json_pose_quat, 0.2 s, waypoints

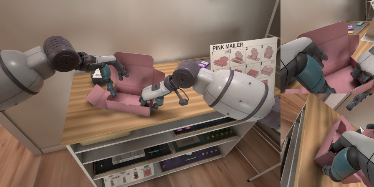R 687 -54 24, 19 -4 -98, 19 98 0, 3, tips 22 51 151, 29 75 153, 6 74 153. L 720 95 152, 1 -39 -92, -93 34 -15, 89, tips 21 3 154, 30 -118 157, 6 -96 154. Base. Head 0 41. Camera 229 0 512, 76 0 -66, 0 -100 0
{"right": {"position": [0.687, -0.054, 0.024], "rotation": [0.098, 0.095, 0.991, -0.011], "gripper": 0.003, "thumb": [0.022, 0.051, 0.151], "index": [0.029, 0.075, 0.153], "middle": [0.006, 0.074, 0.153]}, "left": {"position": [0.720, 0.095, 0.152], "rotation": [0.108, 0.551, -0.811, 0.166], "gripper": 0.089, "thumb": [0.021, 0.003, 0.154], "index": [0.030, -0.118, 0.157], "middle": [0.006, -0.096, 0.154]}, "base": [0.000, 0.000, 0.000], "head": [0.000, 0.714]}

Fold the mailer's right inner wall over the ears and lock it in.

{"right": {"gripper": 0.000, "thumb": [0.024, 0.074, 0.141], "index": [0.029, 0.061, 0.148], "middle": [0.006, 0.065, 0.150]}, "left": {"position": [0.721, 0.088, 0.156], "rotation": [0.077, 0.500, -0.854, 0.119], "gripper": 0.083, "thumb": [0.021, -0.003, 0.153], "index": [0.030, -0.117, 0.155], "middle": [0.006, -0.094, 0.155]}}
